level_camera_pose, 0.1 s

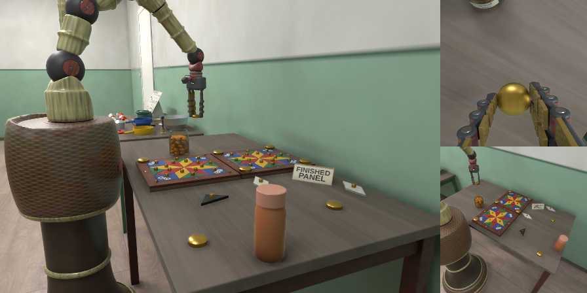R -119 200 1581, 0 100 1, -81 -1 58, 42. Base. Camera 371, 0 23 97, 100 0 0
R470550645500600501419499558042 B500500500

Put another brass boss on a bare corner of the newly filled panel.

R473550632500600500419500558033
